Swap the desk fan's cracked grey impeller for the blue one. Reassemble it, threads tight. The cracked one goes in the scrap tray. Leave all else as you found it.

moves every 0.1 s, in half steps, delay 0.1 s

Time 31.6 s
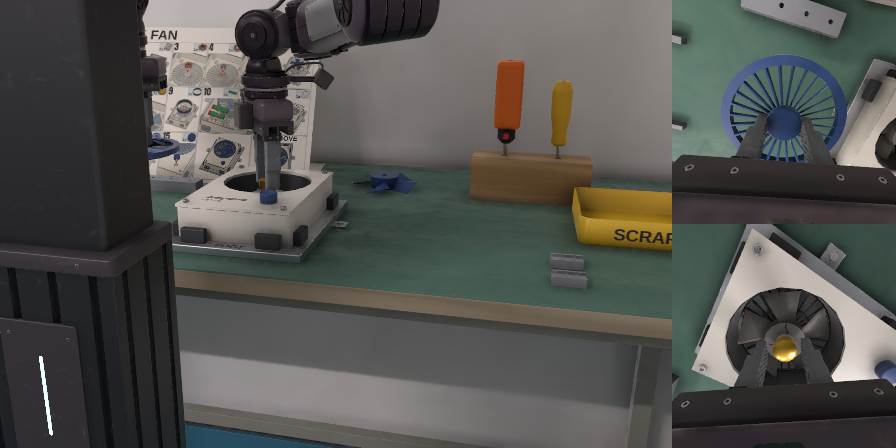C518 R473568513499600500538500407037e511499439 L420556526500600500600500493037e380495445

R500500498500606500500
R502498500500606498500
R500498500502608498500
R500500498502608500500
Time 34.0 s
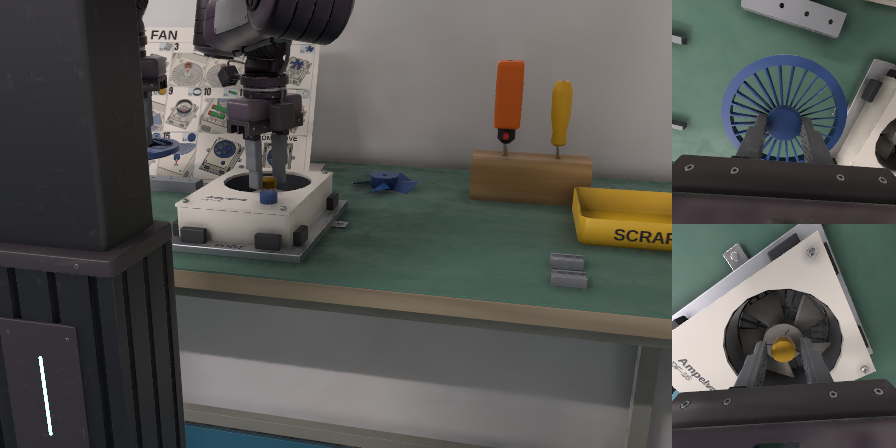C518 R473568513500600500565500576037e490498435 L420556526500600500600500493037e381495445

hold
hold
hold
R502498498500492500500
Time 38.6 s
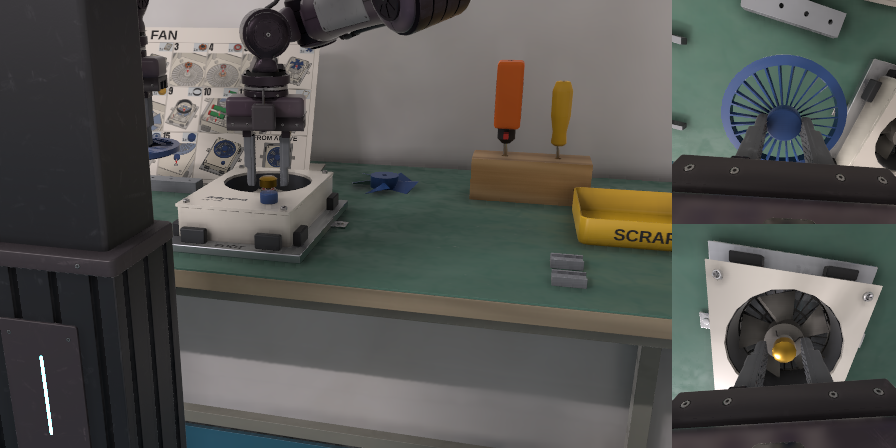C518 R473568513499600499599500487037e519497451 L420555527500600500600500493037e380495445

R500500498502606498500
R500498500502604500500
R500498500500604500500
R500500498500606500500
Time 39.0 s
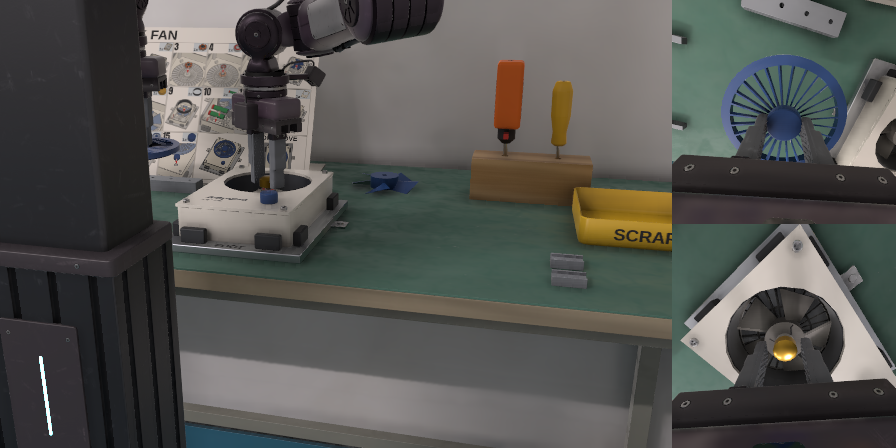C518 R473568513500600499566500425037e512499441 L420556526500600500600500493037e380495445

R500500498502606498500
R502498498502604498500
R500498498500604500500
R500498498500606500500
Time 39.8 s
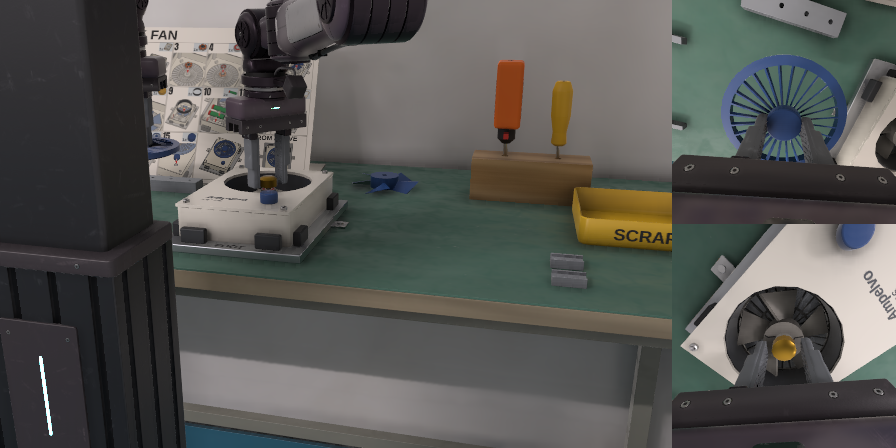C518 R473568513499600500415500448037e507499431 L420556526500600500600500493037e381495445

R500500500500604500500
R500500498500606500500
R500498498500606498500
R500498498500606498500
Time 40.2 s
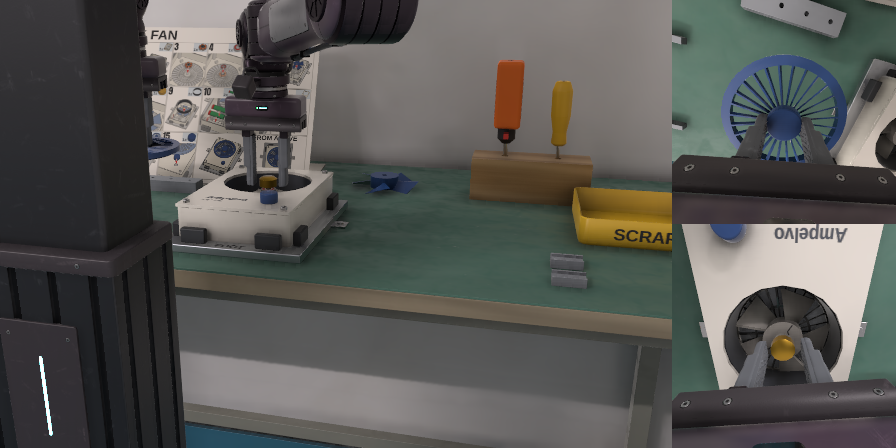C518 R473568513499600500401499516037e504499430 L420555526500600500600500493037e381495445

R500500498500606500500
R500500500502604500500
R500498498500596498500
R502498498500560500500
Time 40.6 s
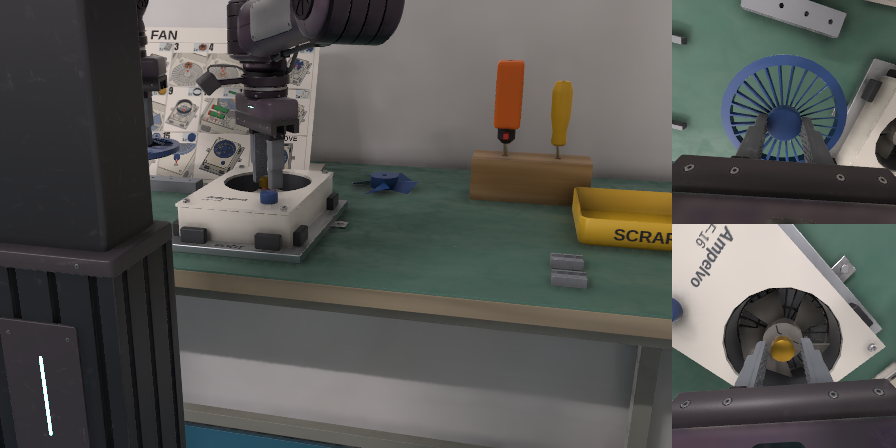C518 R473568513500600500453500588037e501499431 L420556526500600500600500493037e380495445

R502498498500520500500
hold
R502500500500498500463
hold
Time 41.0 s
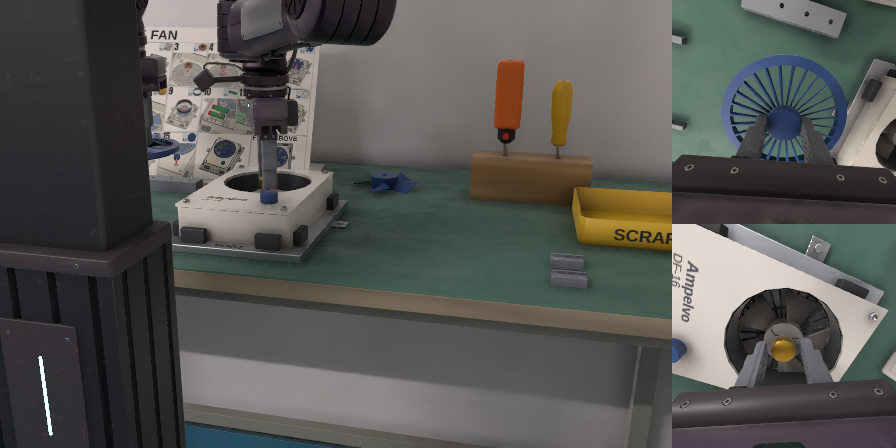C518 R473568513500600499478501598037e500499432 L420556526500600500600500493037e380495445

hold
hold
R500498498
hold
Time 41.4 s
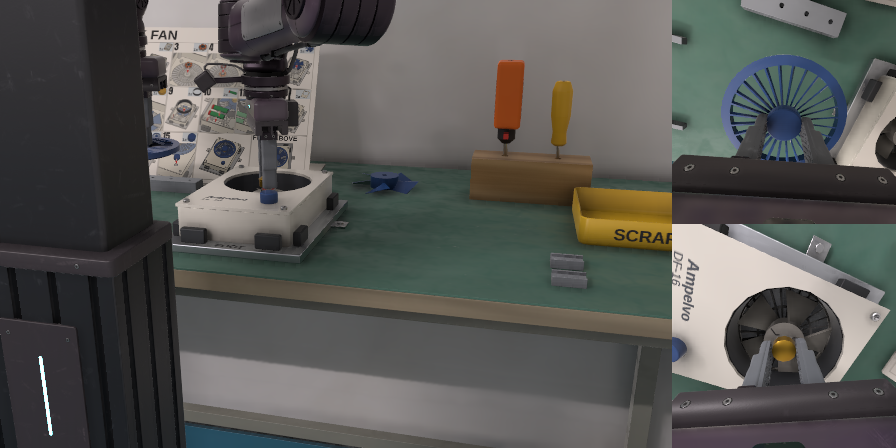C518 R473568513500600499478501597025e499499432 L420556526500600500600500493037e381495445

R500498498502492500500
R500498498502456500500
R500498498502416500500
R500498500502398500500
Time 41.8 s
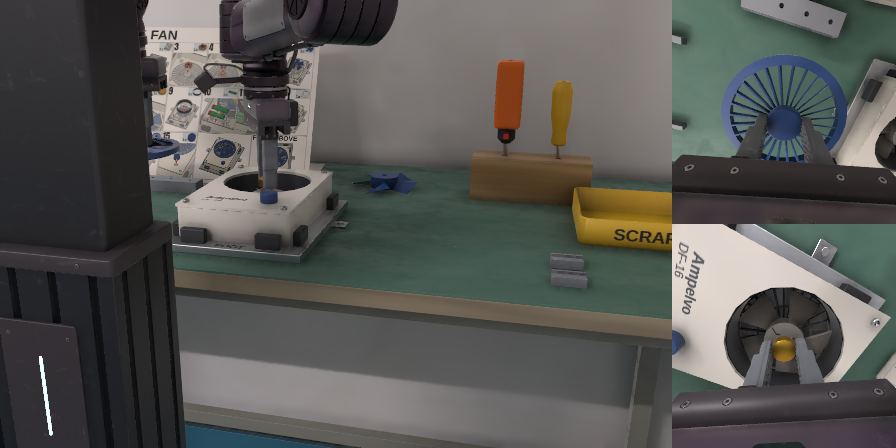C518 R473568513500600500464500593025e500499431 L420556527500600500600500493037e381495445

R500498500502394500500
R500498498502392500500
R500498498500394500500
R500498498500394502500
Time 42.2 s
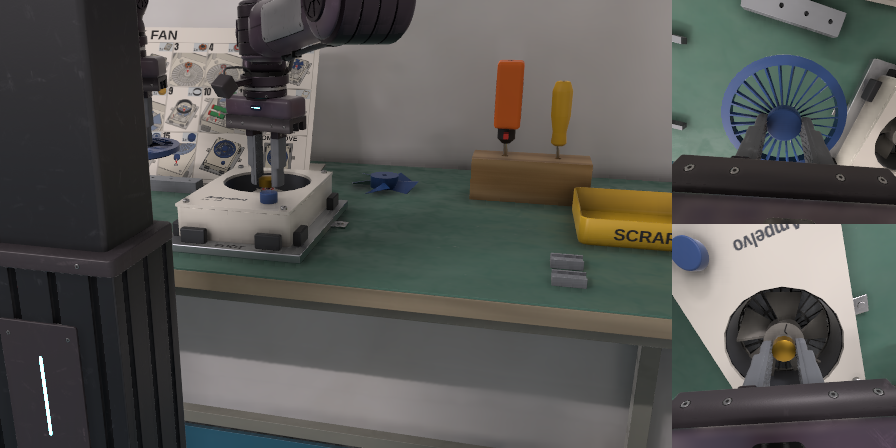C518 R473568513500600500407500538025e504499430 L420555526500600500600500493037e381495445

R500498498500394502500
R500498498500394502500
R500498498500396502500
R500498498500396502500
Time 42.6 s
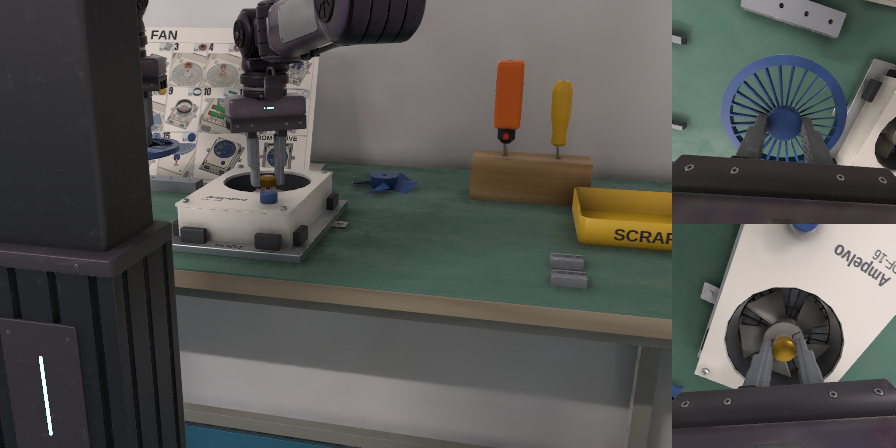C518 R473568513500600500405500468025e507499431 L420556526500600500600500493037e381495445

R500498498500394502500
R500498498500394502500
R500498500500394502500
R500498500498396500500
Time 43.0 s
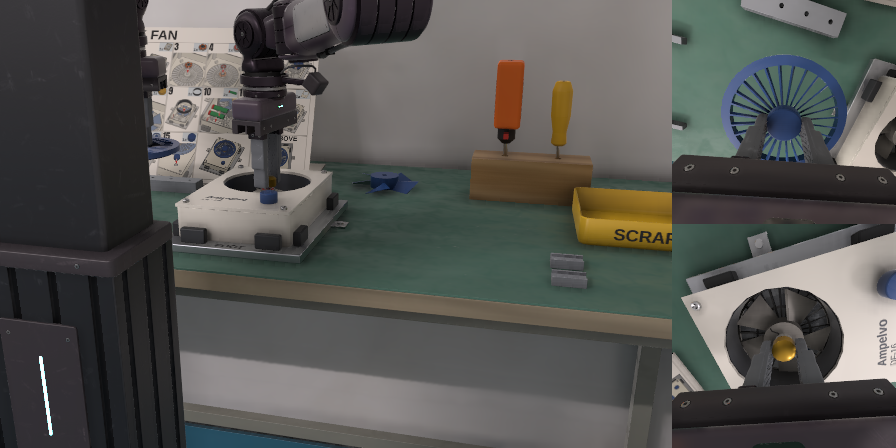C518 R473568513500600500468500405025e509499434 L420556526500600500600500493037e380495445

R500498500498396500500
R500498498500394500500
R500498498500394500500
R500498500498396500500
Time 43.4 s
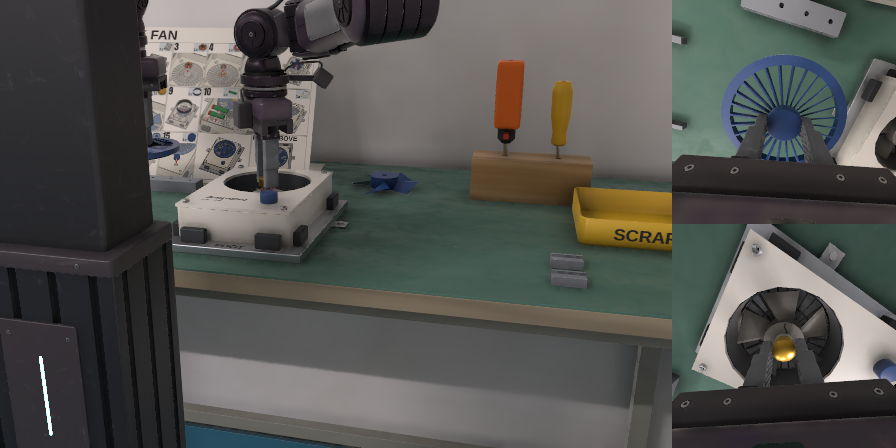C518 R473568513500600500538500407025e512499440 L420555526500600500600500493037e380495445

R500498500500396500500
R500498500500394500500
R500498500500394500500e536486549
R500498500500394500500
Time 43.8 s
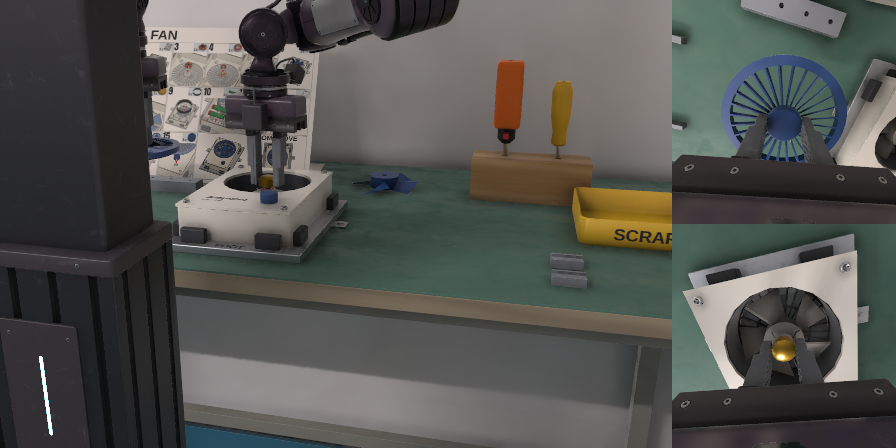C518 R473568513500600500597500474025e518497450 L420555526500600500600500493037e380495445

R500498500500402500500
R500494498500440500500
R500488498
R500490498
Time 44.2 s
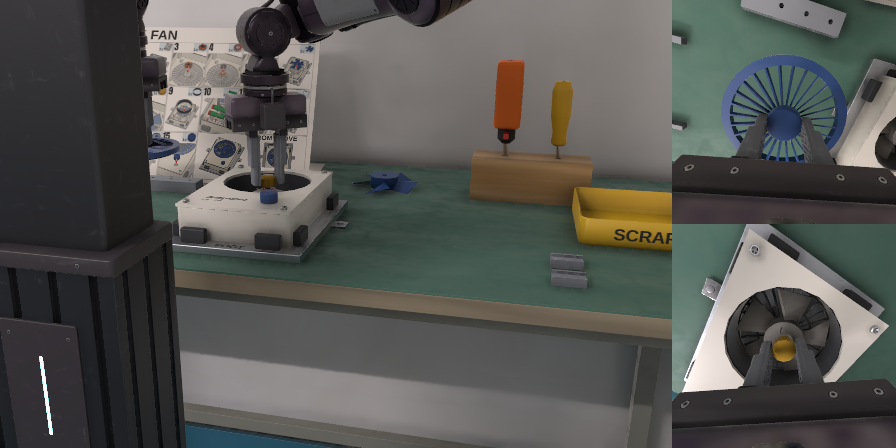C518 R473567513500600499592500540025e525494458 L420556527500600500600500493037e380495445

hold
hold
hold
R502476502502500502500e533474540
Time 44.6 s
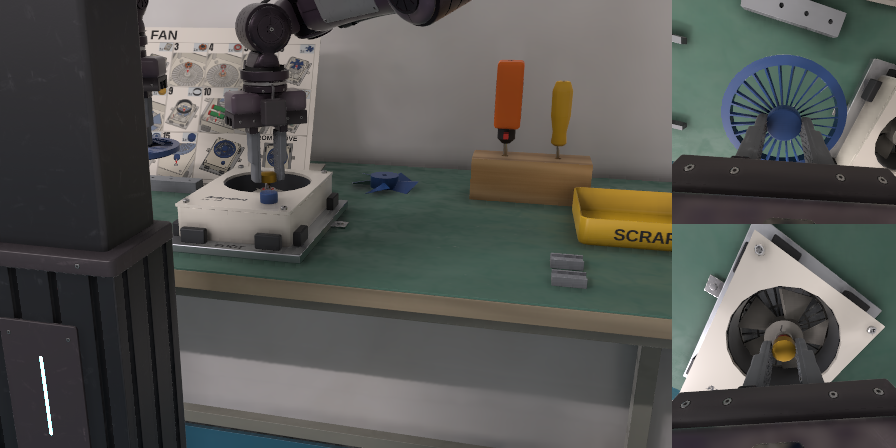C518 R473566513500600500592500540025e525494458 L420555526500600500600500493037e380495445

R510456501e573436589
R546464492498500500500e592420577
R581482484496500498500e593426533
R597492481e590430499
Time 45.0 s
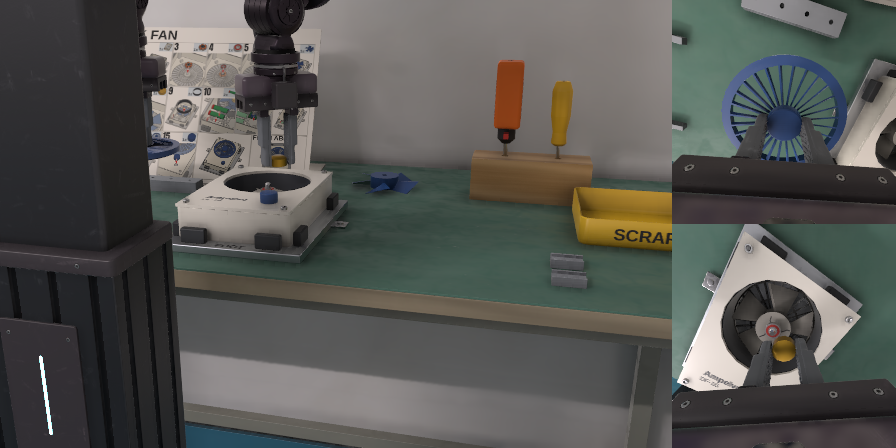C518 R479560513500600500591500541025e538483471 L420556527500600500600500493037e380495445

R603498480e585434479
R605504482e573446460
R603510484e558458449
R587526487e539474453
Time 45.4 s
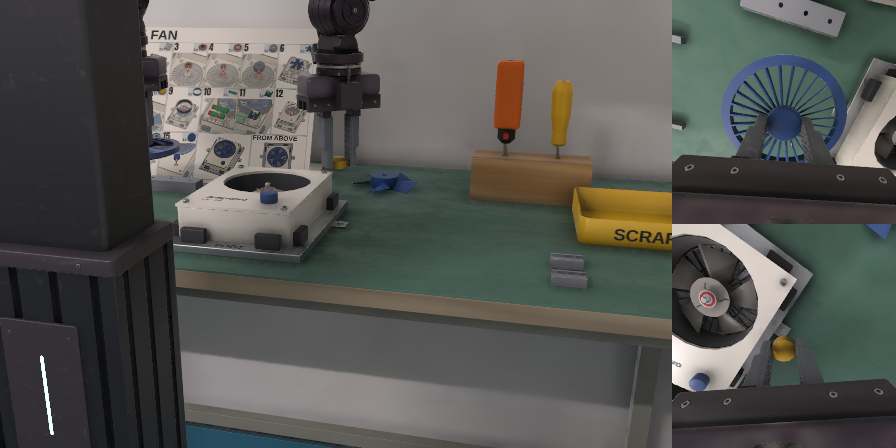C518 R500560510500600500591500541025e556469467 L420555526500600500600500493037e380495445

R563544489e517494463
R538560493e500510478
R518568497
R504566498
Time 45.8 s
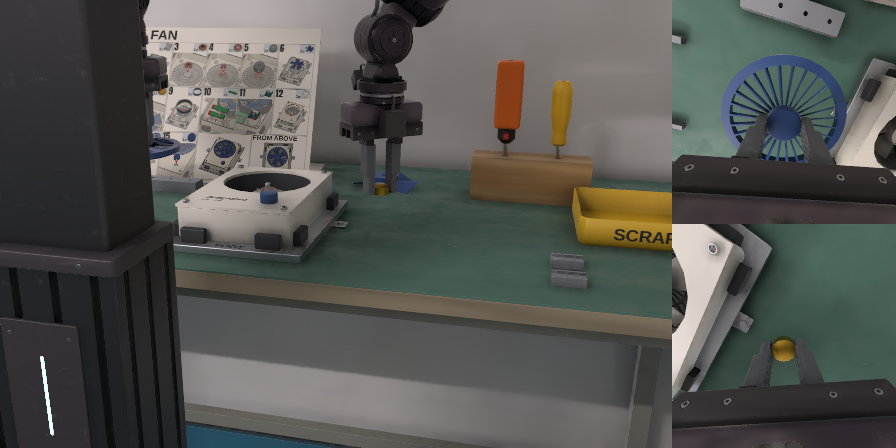C518 R515569508500600499591500541025e561467459 L420555526500600500600500493037e381495445

R500558498502500500517
R498536498
hold
hold
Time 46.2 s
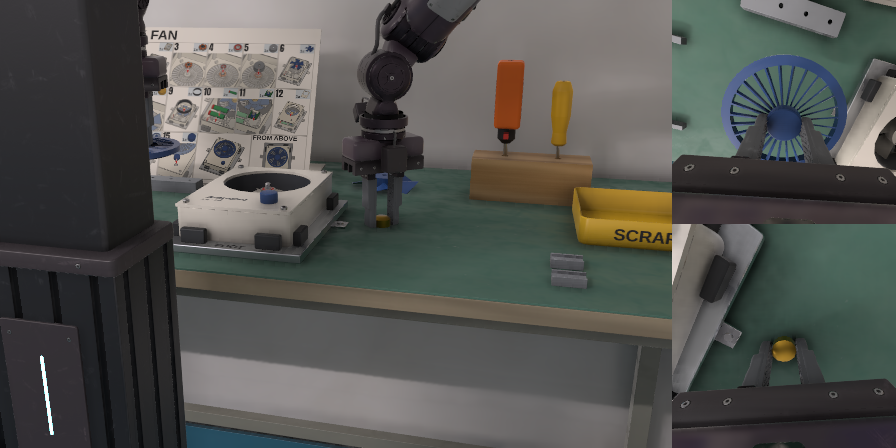C518 R515582508500600500591500541026e557471459 L420555526500600500600500493037e380495445

hold
hold
R498466500
R496432500
R490418501
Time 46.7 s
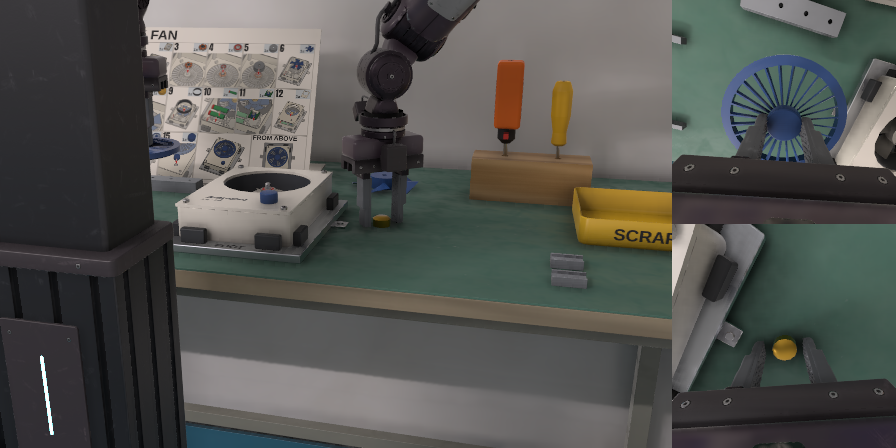C518 R515579508500600500591500541042e558470459 L420556526500600500600500493037e380495445

R480420500498500500494
R450434504
R418454508
R401474514
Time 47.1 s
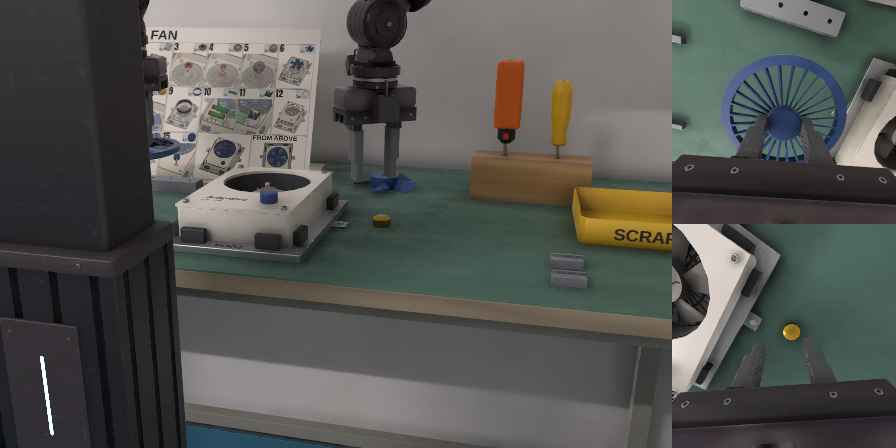C518 R512564508500600500591500540042e560467460 L420555526500600500600500493037e380495445

R393488514
R391494512e438520575
R397496512e438502585
R417506510e445504564
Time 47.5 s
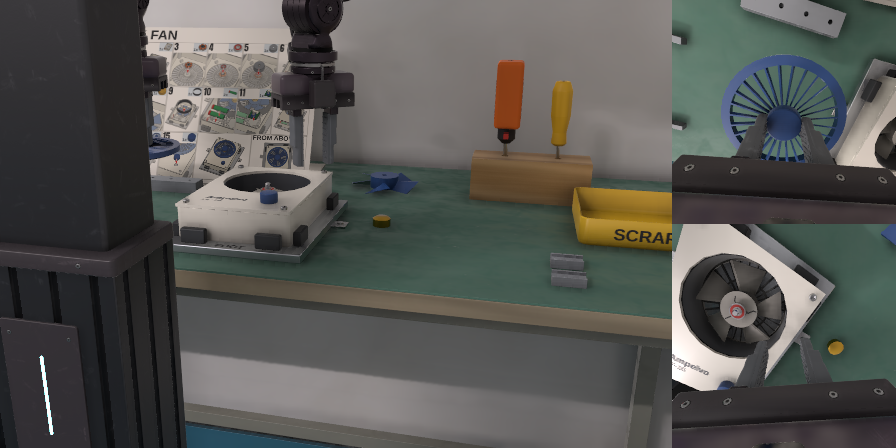C518 R487559511500600499591501541036e548473473 L420555527500600500600500493037e380495445

R438518507
R466530501
R488538499
R498540498502500500500
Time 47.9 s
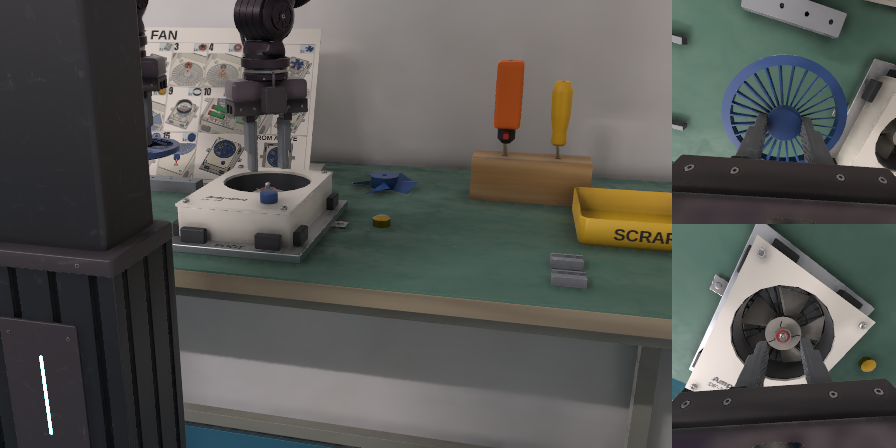C518 R473562513500600499591500541036e538475483 L420556527500600500600500493037e380495445

R502538498
R500524498
R500506498
hold
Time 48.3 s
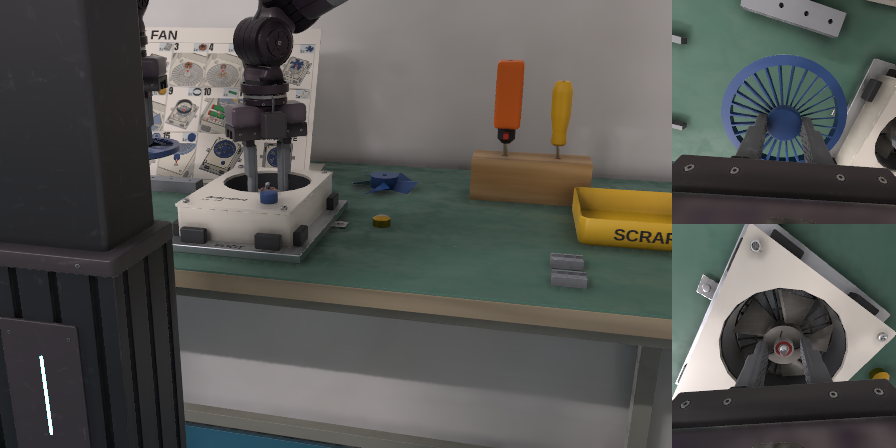C518 R473571513501600500591500541036e536477482 L420555526500600500600500493037e380495445

R500498498500500500464
hold
hold
hold
hold
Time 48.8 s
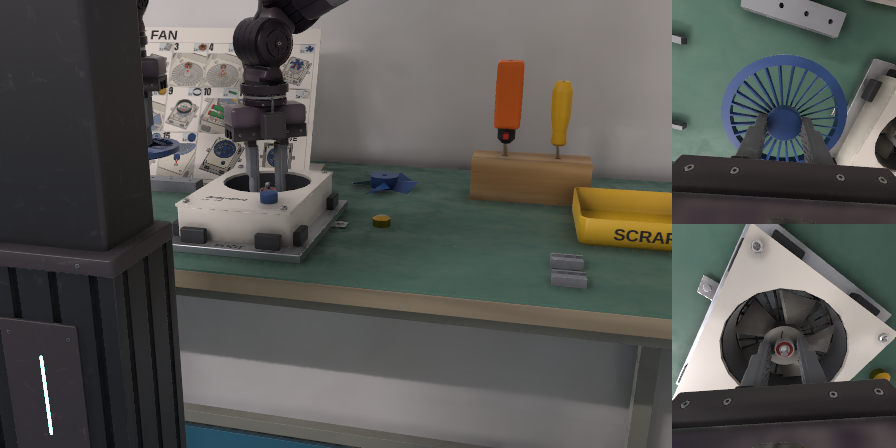C518 R473571513500600500591500541022e536477482 L420555526500600500600500493037e380495445

hold
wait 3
R500476498
R502452498
R509448491
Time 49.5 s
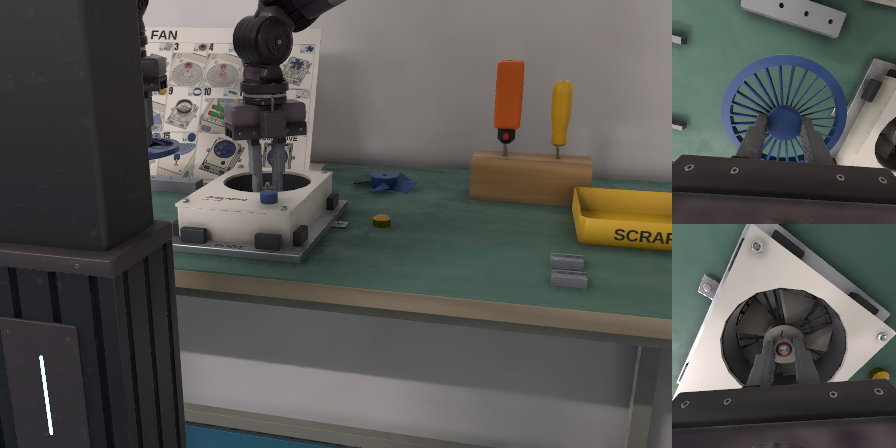C518 R473569513500600500591500541020e537476482 L420556526500600500600500493037e380495445

R519454481e528476502
R539470459e547468488
R562490441e565472463
R571500432
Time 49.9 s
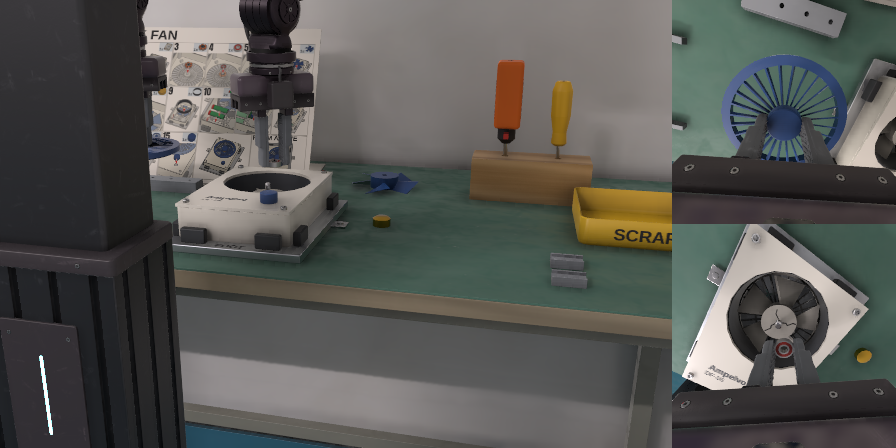C518 R478559509500600500591500541020e544471481 L420556527500600500600500493037e380495445

R575502428
R575508428
R569516431e556472415
R554532446
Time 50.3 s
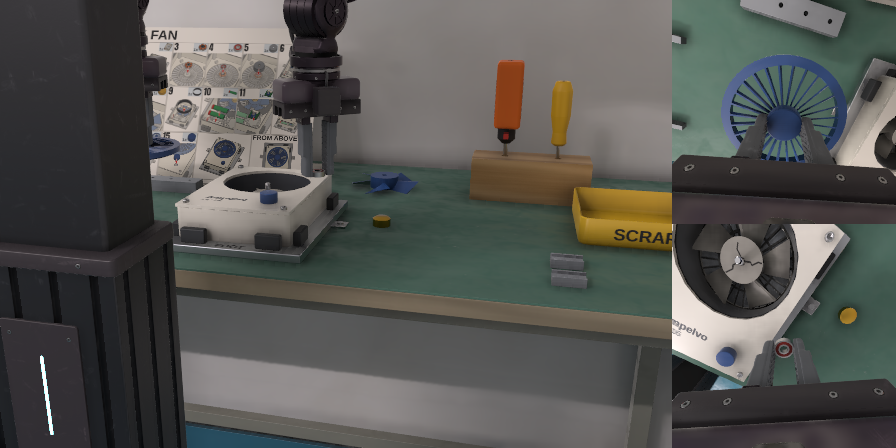C518 R494560494500600500591500541020e559465466 L420555526500600500600500493037e380495445

R537550463
R520562478
R507566491
R500562498
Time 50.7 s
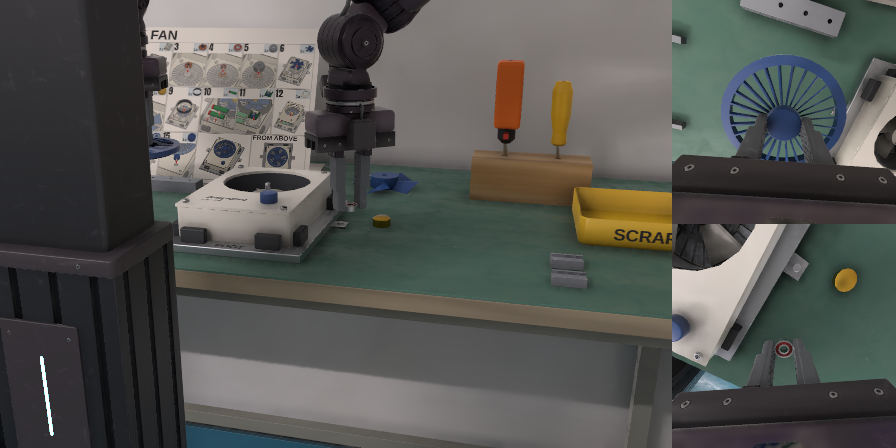C518 R503571485500600499591500541020e563464456 L420555526500600500600500493037e381495445

R498552498502500500516
R498530498
hold
hold
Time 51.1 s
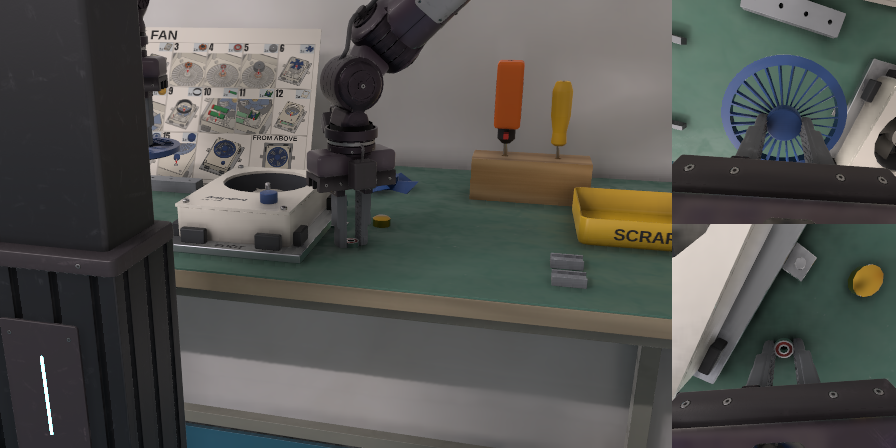C518 R504582485501600500591500541020e560468456 L420555526500600500600500493037e380495445

hold
hold
hold
hold
R498470498500500500526
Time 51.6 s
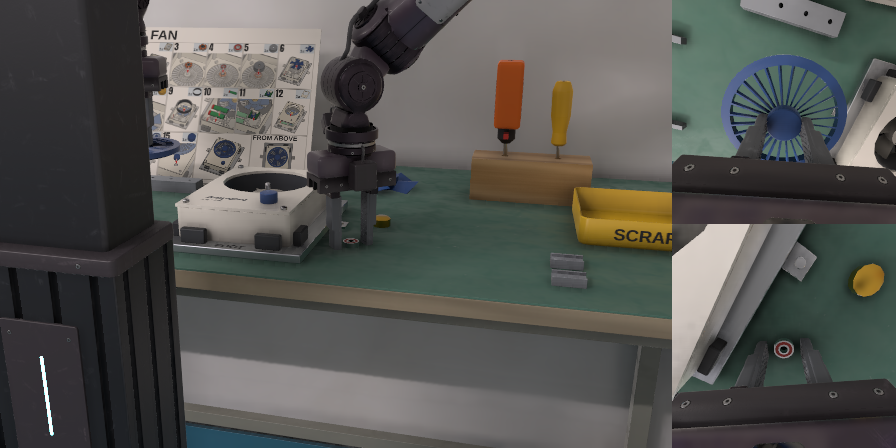C518 R504582485500600500591500541036e560468456 L420555526500600500600500493037e380495445

R498438500
R496424502
R488424507
R470434524
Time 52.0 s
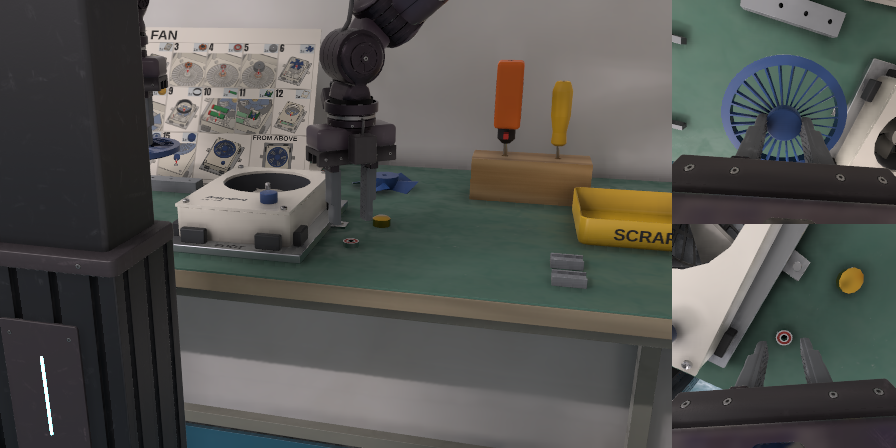C518 R504573485500600500591500541036e564464455 L420555526500600500600500493037e381495445

R451448542
R436468557
R429486566
R427494568
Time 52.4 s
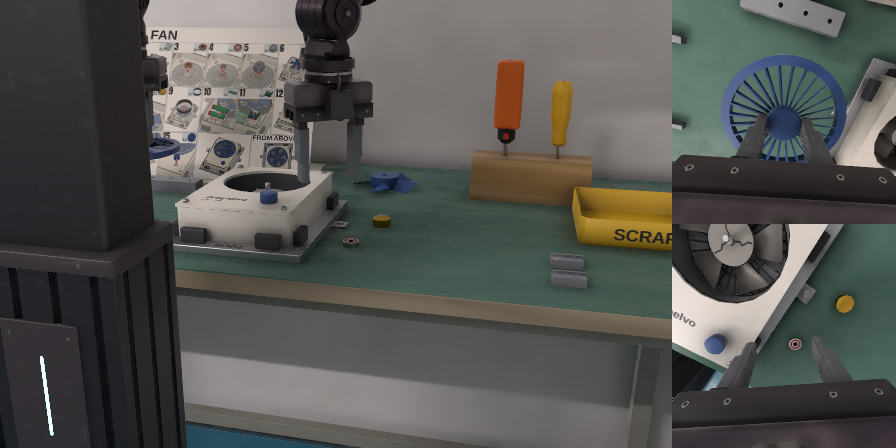C518 R494560494500600500591500541062e559466464 L420555526500600500600500493037e380495445

R429496564
R432500559
R442506551
R462518533
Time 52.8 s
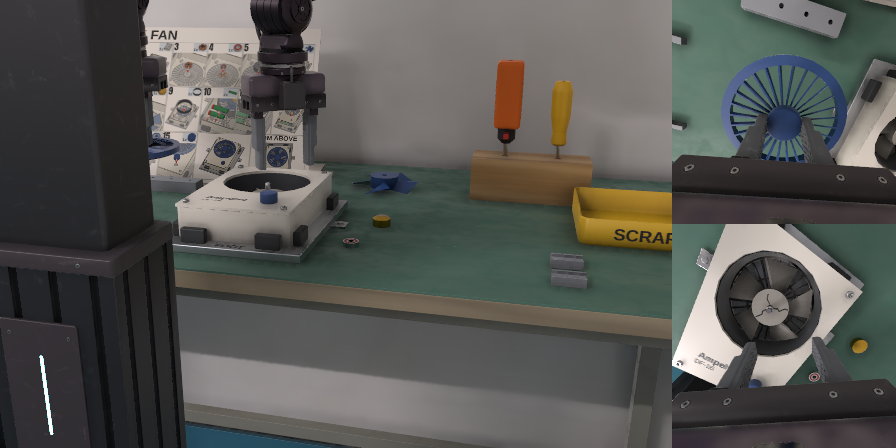C518 R478560508500600500591500541062e544473479 L420556527500600500600500493037e380495445

R483530515
R496536502
R500536498
R500538498
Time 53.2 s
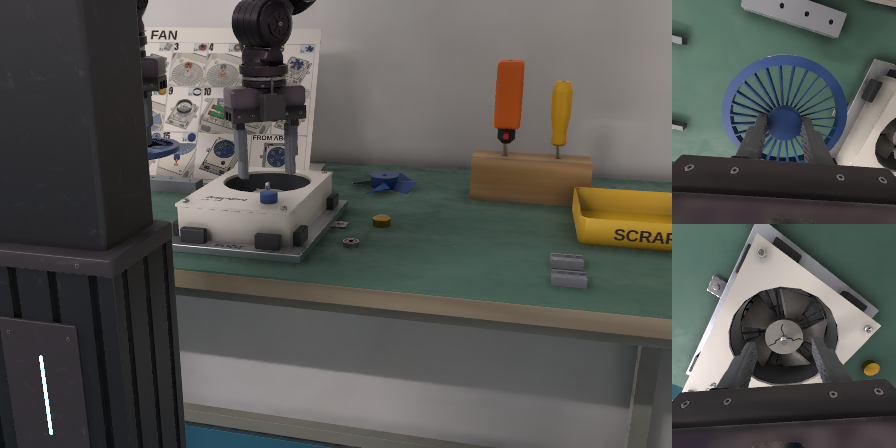C518 R473564513501600500591500541062e537475483 L420556527500600500600500493037e380495445

R500536498
R500520498
hold
hold
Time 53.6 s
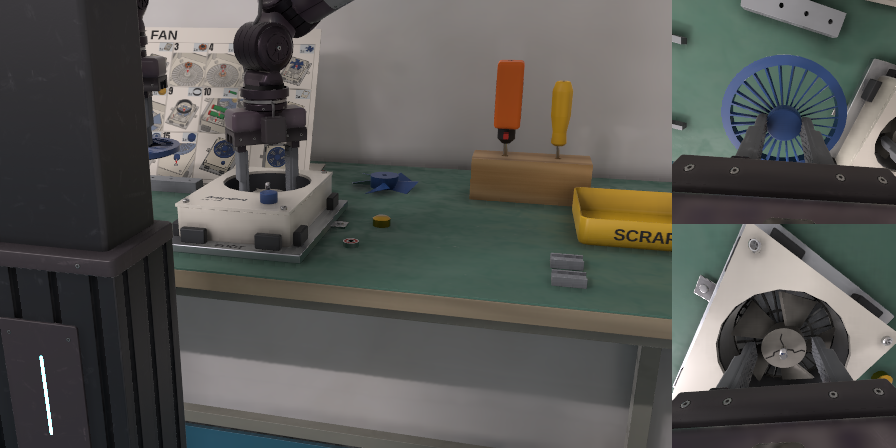C518 R473573513500600500591500541062e536477482 L420556526500600500600500493037e380495445

hold
hold
R500500498500516500460
R500500498500536500460
R500498498500566500460
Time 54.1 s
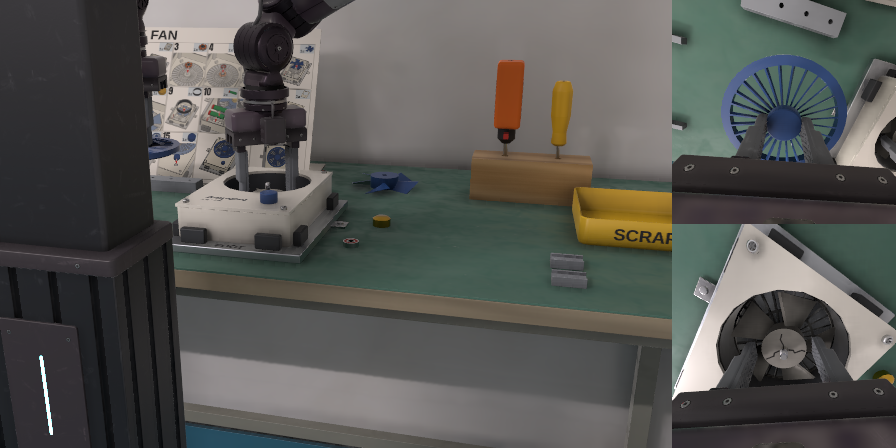C518 R473573513500600500593500536062e536477481 L420555526500600500600500493037e380495445

R500498498500592500500
R500500498500602500460
R500500498500596500460
R500500498500560500490
